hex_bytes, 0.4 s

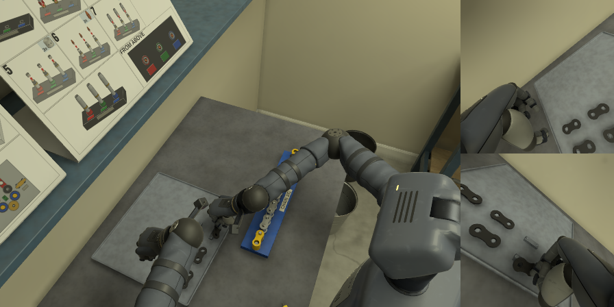R -24 1030 634, 0 100 1, -90 -1 43, 0, tips 21 44 80, 17 46 124, 6 43 74, -10 40 66, -22 39 60. L -176 893 466, 0 100 0, 91 0 -42, 19, tips 15 -23 124, 16 -70 125, 6 -43 74, -10 -40 66, -22 -39 60. Base. Camera 1056, 1 74 68, 100 -1 0

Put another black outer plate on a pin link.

78B80F809800800800FFF8008008008018177FF800800800800800800800800800800800800800800800CE9800800800800800800800800800800800800800800800800800800
